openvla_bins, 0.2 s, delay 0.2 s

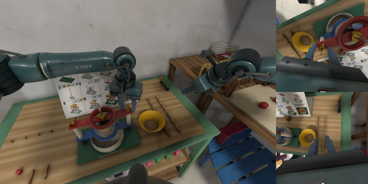R 206 -7 497, -32 32 89, 83 -36 43, 25. L -42 63 487, 0 77 64, -97 -16 19, 40. Base. Head 0 40. Camera 551, 0 -77 -64

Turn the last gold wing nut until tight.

128 128 128 128 128 128 59 140 120 135 128 106 109 93 128 128 128 128 128
